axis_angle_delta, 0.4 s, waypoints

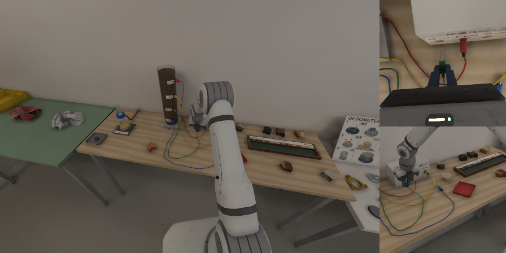R 732 -11 54, 27 -9 -96, -32 -95 0, 14. Camera 7 139 755, 73 -10 -67, -13 -99 0

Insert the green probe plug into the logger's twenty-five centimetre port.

position: 0.4 -0.1 -0.1; rotation: -0.16 -0.98 0.10 0.2; gripper: 0.0
